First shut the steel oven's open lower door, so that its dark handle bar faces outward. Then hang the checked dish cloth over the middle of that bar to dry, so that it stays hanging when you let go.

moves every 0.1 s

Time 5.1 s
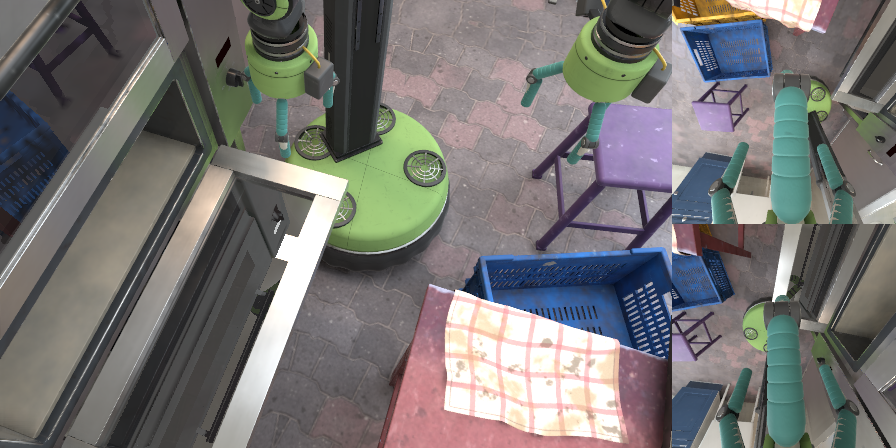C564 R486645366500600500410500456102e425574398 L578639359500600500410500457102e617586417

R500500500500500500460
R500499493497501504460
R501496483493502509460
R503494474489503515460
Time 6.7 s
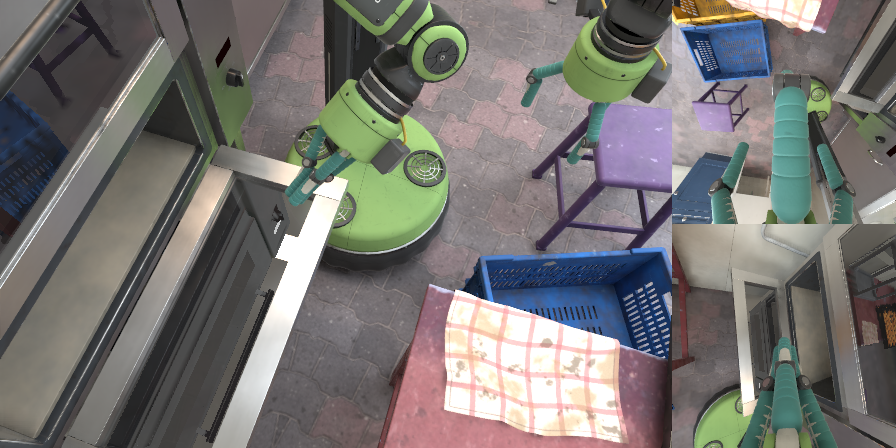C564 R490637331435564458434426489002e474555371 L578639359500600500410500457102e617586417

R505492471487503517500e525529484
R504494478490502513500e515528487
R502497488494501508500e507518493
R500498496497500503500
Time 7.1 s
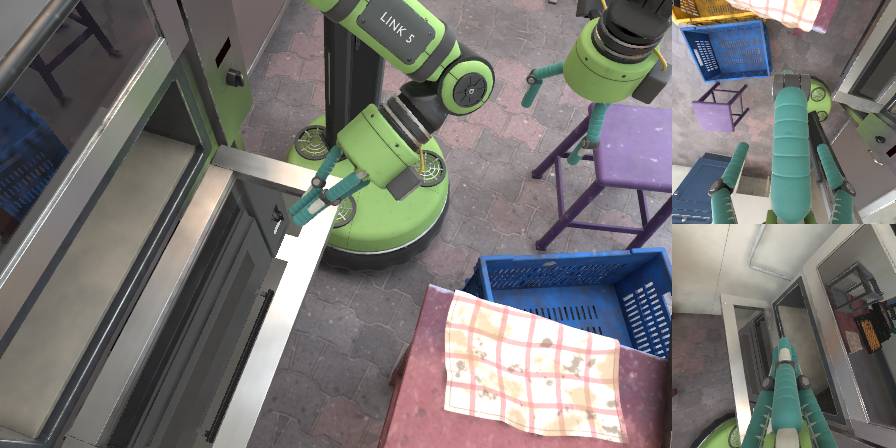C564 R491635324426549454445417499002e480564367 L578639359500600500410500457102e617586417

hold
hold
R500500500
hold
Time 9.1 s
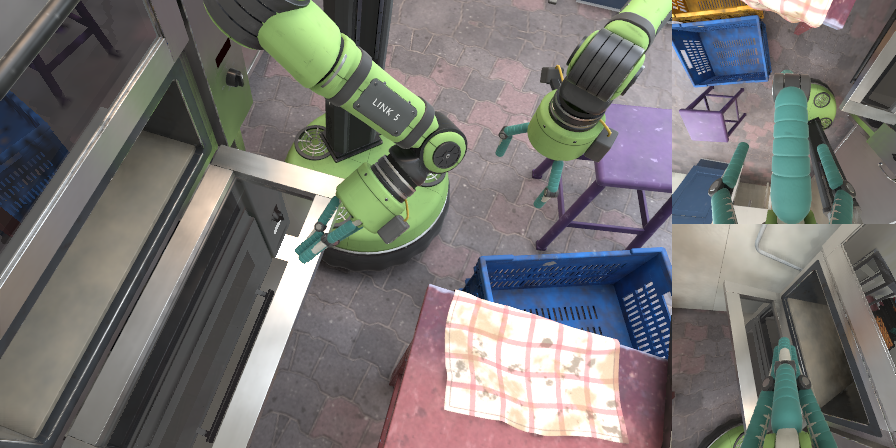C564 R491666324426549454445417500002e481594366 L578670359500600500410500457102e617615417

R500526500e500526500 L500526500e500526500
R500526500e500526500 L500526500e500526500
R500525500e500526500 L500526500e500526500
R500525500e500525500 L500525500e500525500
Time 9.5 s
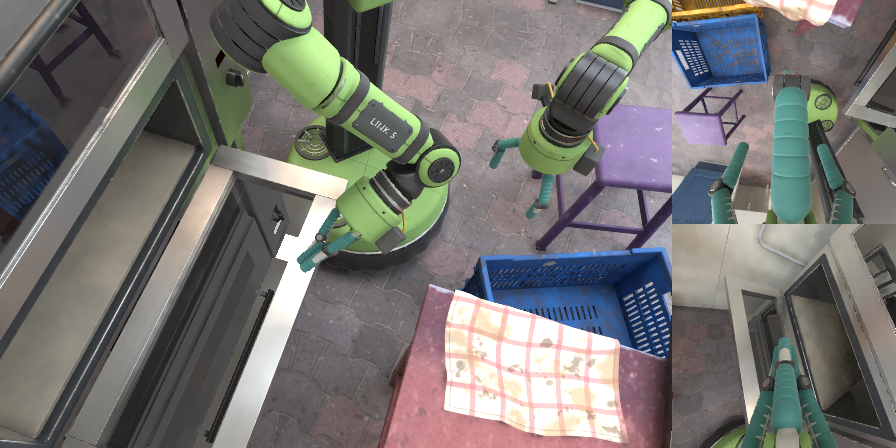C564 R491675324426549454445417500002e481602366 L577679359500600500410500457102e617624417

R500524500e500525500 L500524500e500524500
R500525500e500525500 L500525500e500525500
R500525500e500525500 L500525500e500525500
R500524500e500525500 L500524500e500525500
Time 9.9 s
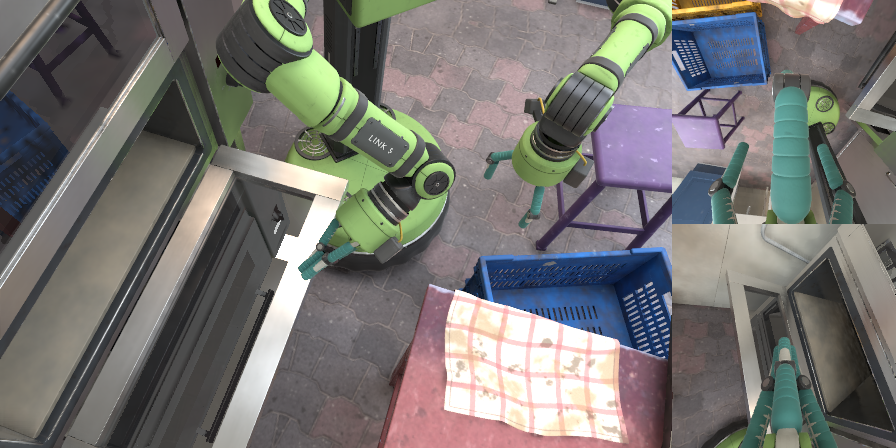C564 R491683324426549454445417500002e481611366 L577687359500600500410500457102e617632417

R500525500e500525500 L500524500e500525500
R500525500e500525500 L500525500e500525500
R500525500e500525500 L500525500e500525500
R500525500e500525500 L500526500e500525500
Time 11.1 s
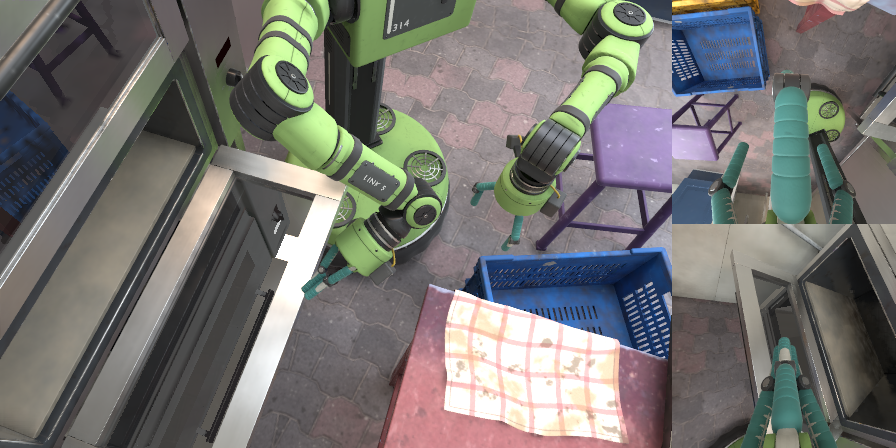C564 R491706324426549454445417500002e480635367 L578710359500600500410500457102e617657417

hold
hold
hold
R500502500e500502500 L500502500e500502500
R500505500e500505500 L500505500e500505500
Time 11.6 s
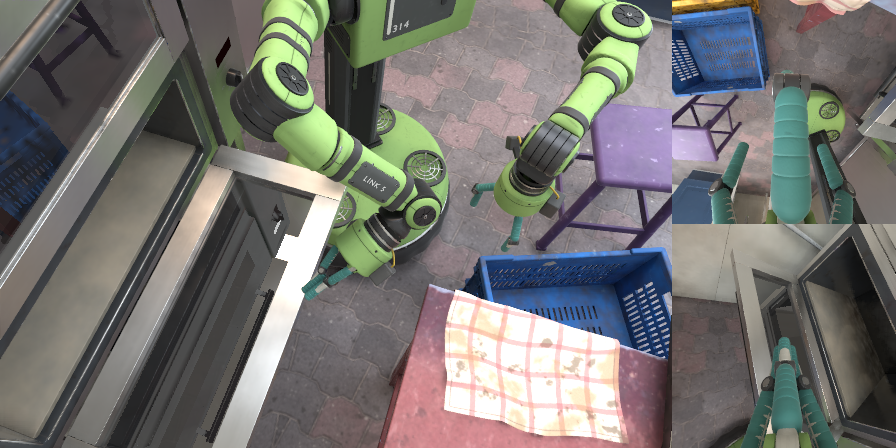C564 R491707324426549454445417500002e480636367 L578710359500600500410500457102e617658417

R500509500e500510500 L500509500e500509500
R500514500e500515500 L500515500e500514500
R500520500e500520500 L500520500e500519500
R500525500e501524500 L500525500e500524500
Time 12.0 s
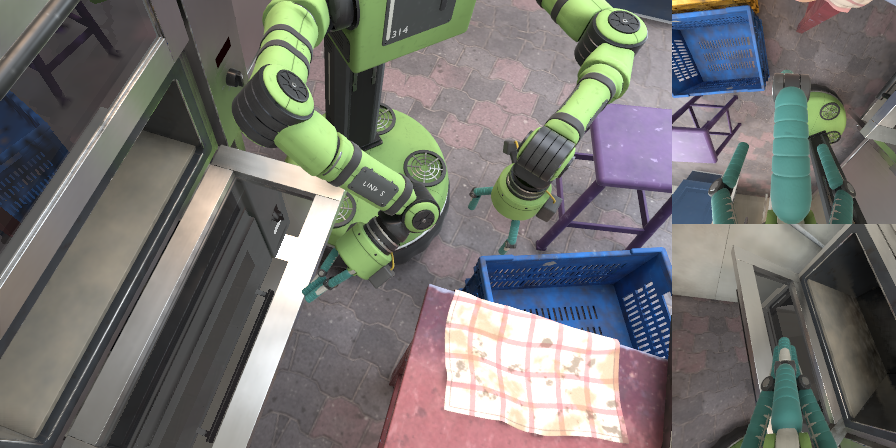C564 R491711324426549454445417500002e480640367 L578715359500600500410500457102e617662417

R500530500e502528499 L500529500e500528500
R500531500e502528499 L500531500e500529500
R500529500e501527499 L500529500e500527500
R500525500e500525500 L500525500e500525500
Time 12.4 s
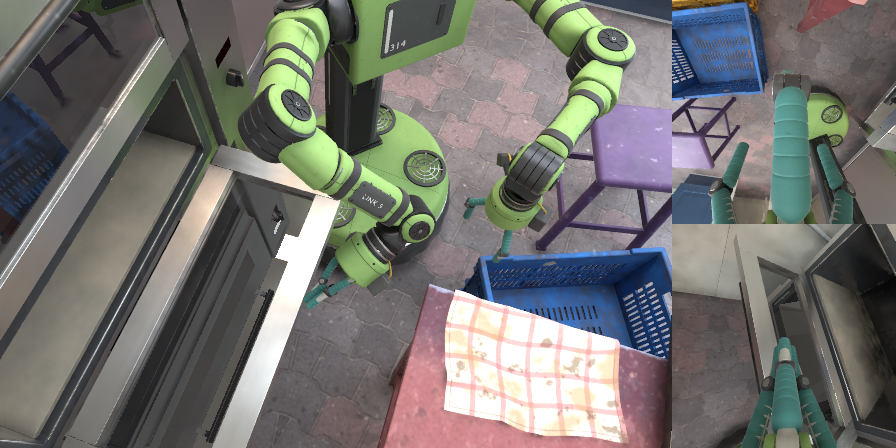C564 R491721324426549454445417500002e481650366 L577725359500600500410500457102e617671417

R500525500e500525500 L500525500e500525500
R500525500e500525500 L500525500e500525500
R500525500e500525500 L500525500e500525500
R500525500e500525500 L500526500e500525500
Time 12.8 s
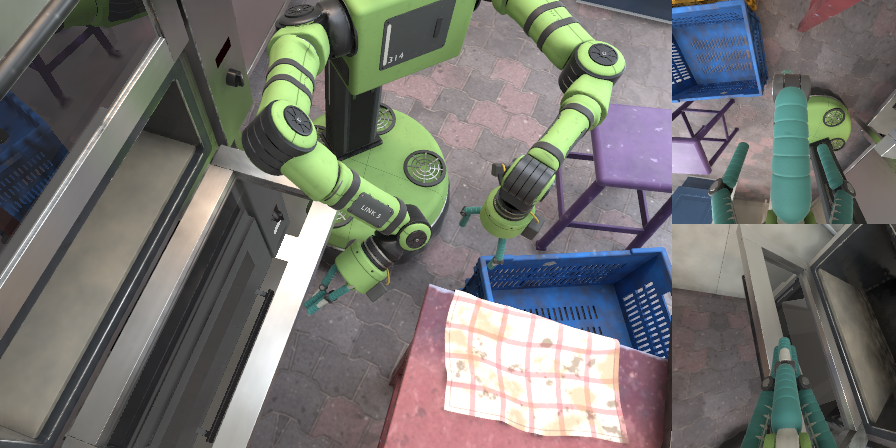C564 R491730324426549454445417500002e481658366 L578733359500600500410500457102e617679417

R500525500e500525500 L500525500e500525500
R500525500e500525500 L500525500e500525500
R500524500e500525500 L500524500e500525500
R500524500e500525500 L500524500e500525500
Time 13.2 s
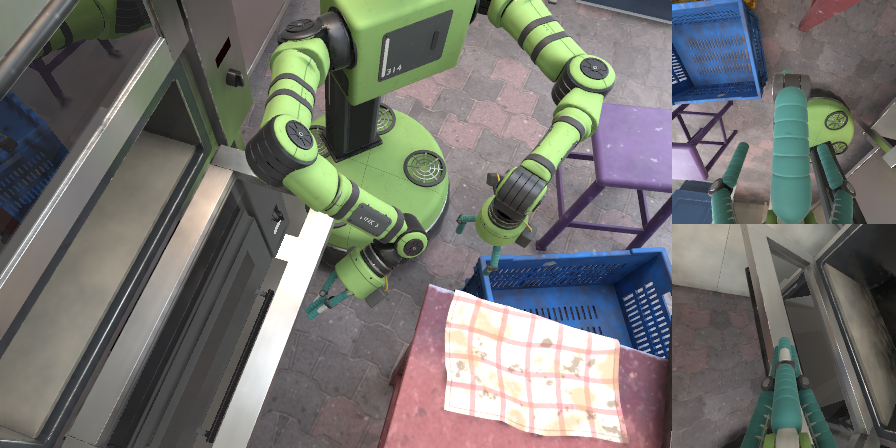C564 R491738324426549454445417500002e481667366 L578742359500600500410500457102e617688417

R500524500e500525500 L500524500e500525500
R500525500e500525500 L500525500e500524500
R500525500e500525500 L500525500e500524500
R500525500e500525500 L500525500e500524500
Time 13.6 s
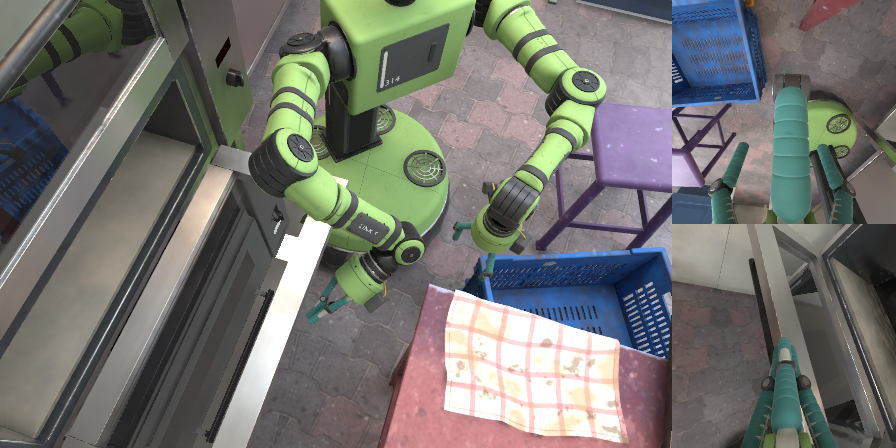C564 R491746324426549454445417500002e481675366 L578750359500600500410500457102e617696417

R500526500e500525500 L500525500e500526500
R500525500e500525500 L500525500e500526500
R500524500e500524500 L500525500e500525500
R500523500e500523500 L500524500e500523500
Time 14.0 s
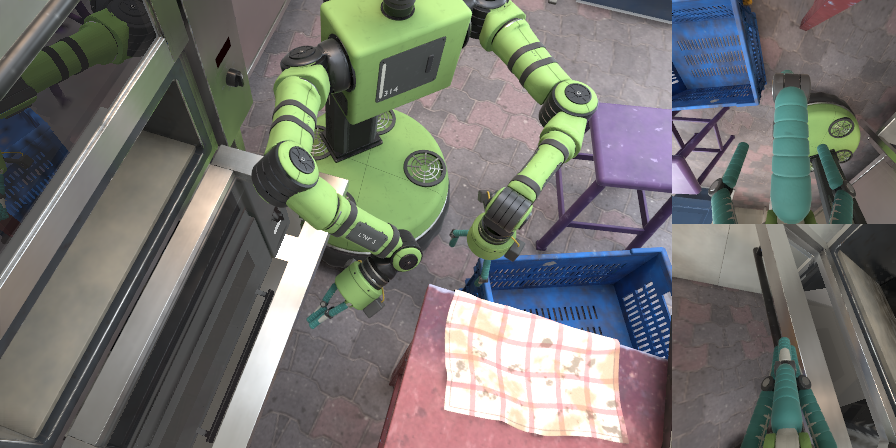C564 R491755324426549454445417500002e481683366 L578758359500600500410500457102e617705417

R500522500e500523500 L500522500e500522500
R500523500e500523500 L500523500e500523500
R500524500e500524500 L500523500e500524500
R500524500e500524500 L500524500e500524500
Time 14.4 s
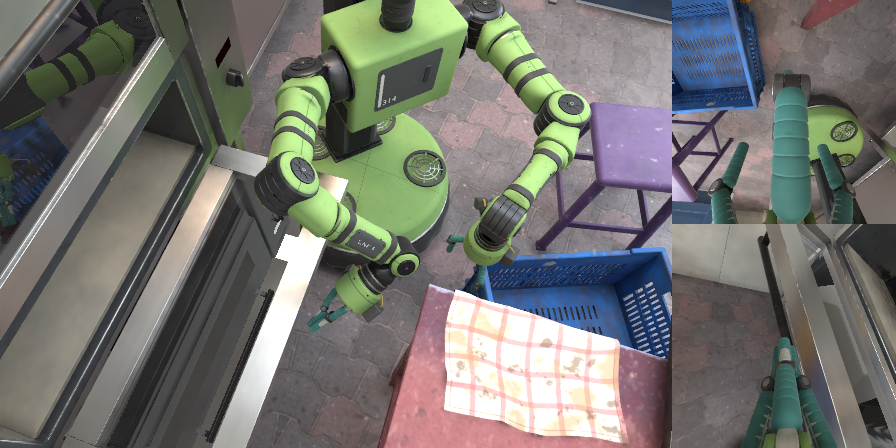C564 R491763324426549454445417500002e481691366 L578766359500600500410500457102e617713417

R500524500e500524500 L500524500e500524500
R500523500e500524500 L500524500e500524500
R500524500e500524500 L500524500e500524500
R500524500e500524500 L500524500e500524500
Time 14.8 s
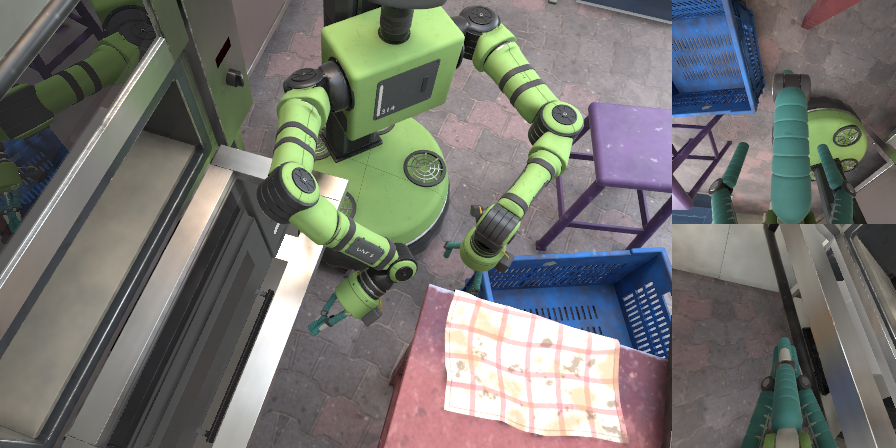C564 R491771324426549454445417500002e481699366 L578774359500600500410500457102e617721417

R500523500e500523501 L500522500e500523500
R500519500e498522502 L500519500e500522500
R500514500e499518501 L500514500e500517500
R499508500 L500508500
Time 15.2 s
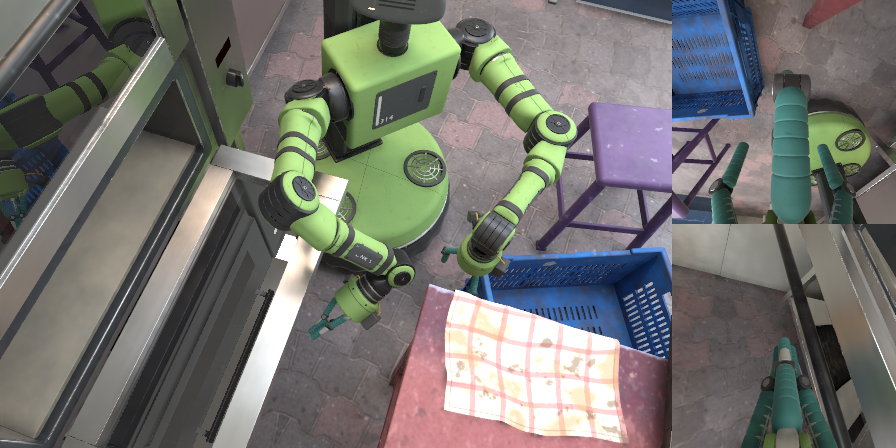C564 R491778324426549454445417500002e480707367 L578781359500600500410500457102e617728417

hold
R500502500
L500502500
hold
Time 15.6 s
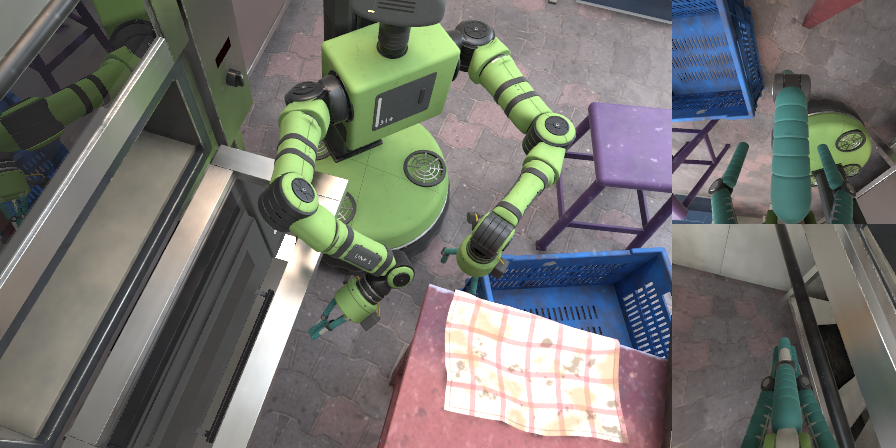C564 R491778324426549454445417500002e480708367 L578782359500600500410500457102e617729417

hold
hold
R493508495497502498500
R486516491494504497500
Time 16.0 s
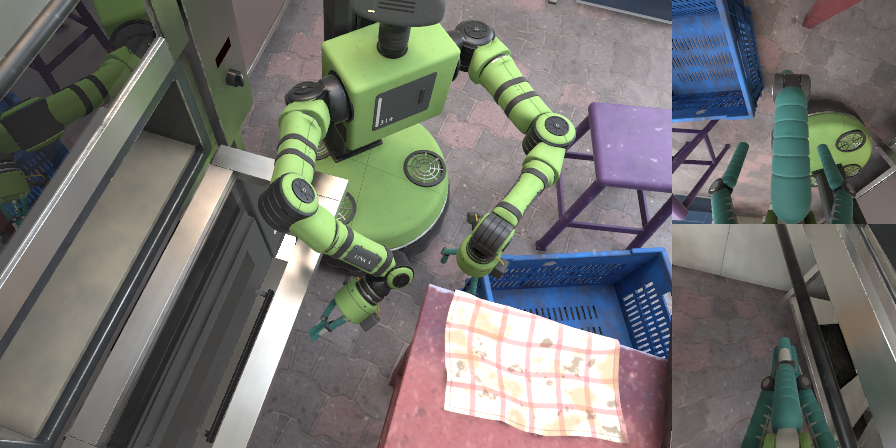C564 R490780323426549454444417502002e480708367 L578782359500600500410500457102e617729417

R477520492493505497500
R474519497494504497500
R473515503
R474512507
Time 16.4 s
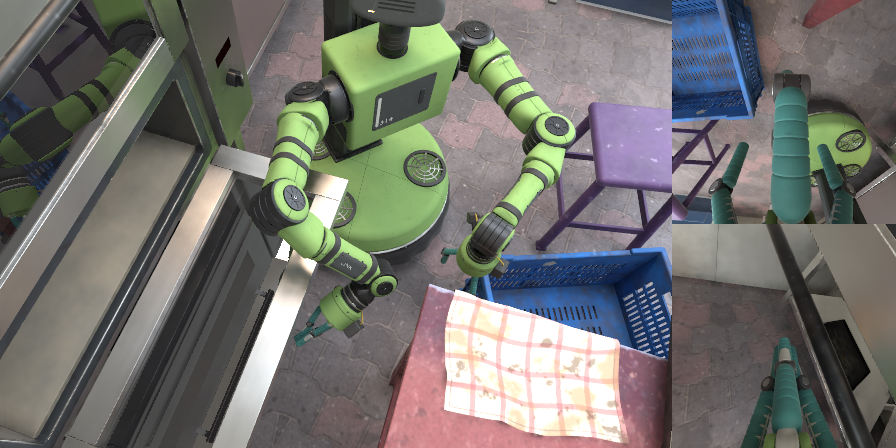C564 R481786322426548454442419509002e476712366 L578782359500600500410500457102e617729417

R477510508
R480508507
R486505505
hold
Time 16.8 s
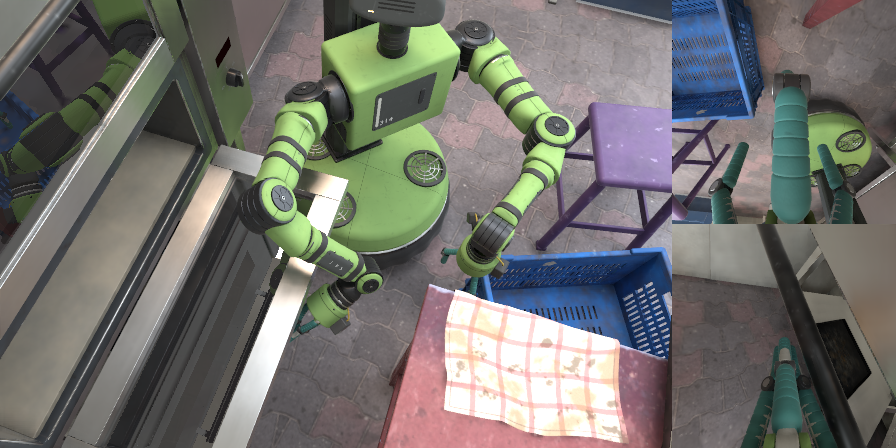C564 R475788325426548454442419509002e470712367 L578782359500600500410500457102e617729417

hold
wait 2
R500499500 L500498500
R500494500e502493500 L500494500e500494500
R500487500e502486500 L500487500e500487500
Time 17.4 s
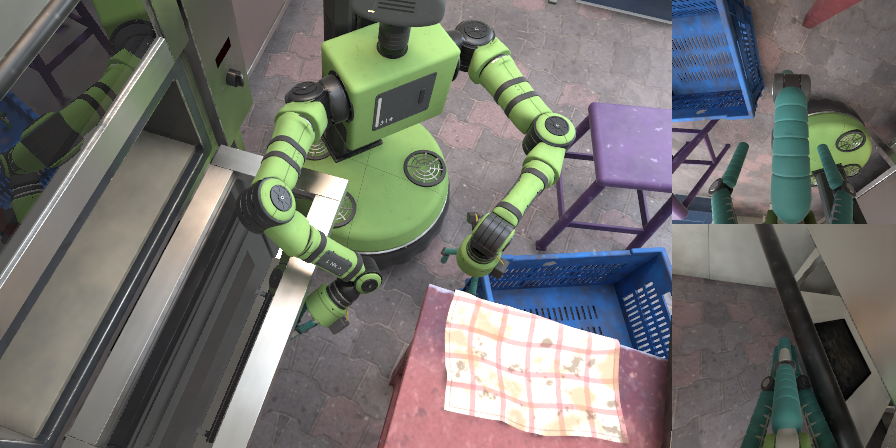C564 R475788325426549454442419509002e469712367 L578782359500600500410500457102e617729417

R500478500e501478500 L500479500e500479500
R499469500e498471501 L500472501e500473500
R498461501e495466503 L500465501e500469500
R497462501e494466503 L500466501e500470500
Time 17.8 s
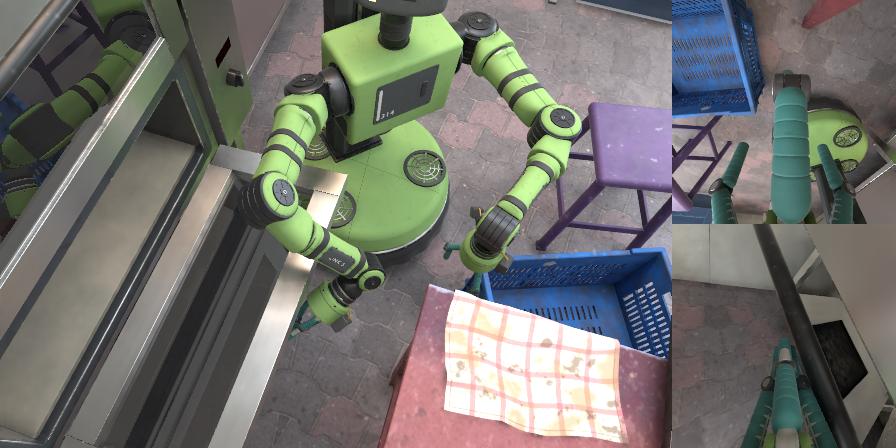C564 R476780324425548454442419510002e471704367 L578773359500600500410500457102e617720417

R496463502e493467503 L499468501e500471500
R495467502e494469502 L499471501e500472500
R495466502e494468502 L499470501e500471500
R495468502e494469502 L500471501e500472500
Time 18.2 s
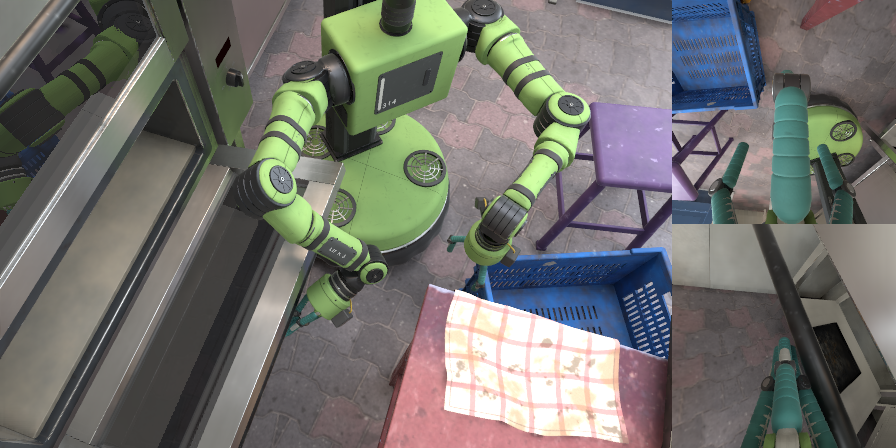C564 R476770324425548454442419510002e471694367 L578763358500600500410500457102e617711417

R495467502e494469502 L500470501e500472500
R496467502e495469502 L500471501e500472500
R496468501e495470502 L500471501e500472500
R497469501e496471502 L500472502e500473500
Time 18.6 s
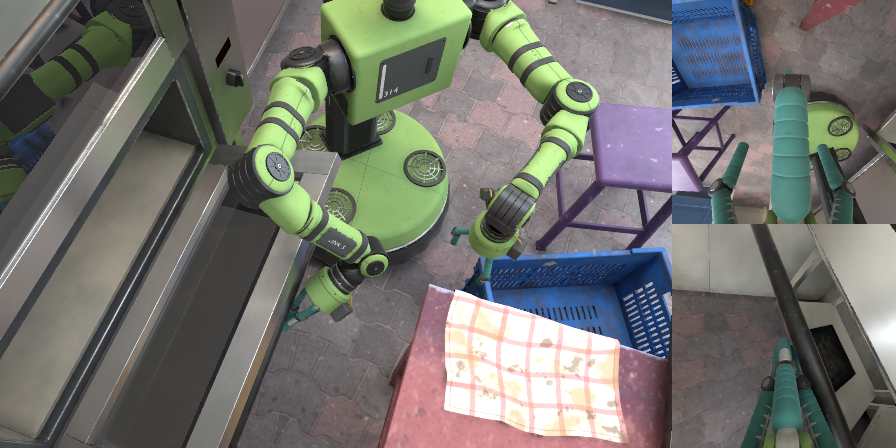C564 R476760324425548454442419510002e470684367 L578753358500600500410500457102e617701416

R497471501e496473502 L500474501e500475500
R498471501e497474501 L500476501e500476500
R498476501e500477499 L500481501e500478500
R498482501e501483499 L500487501e500484500
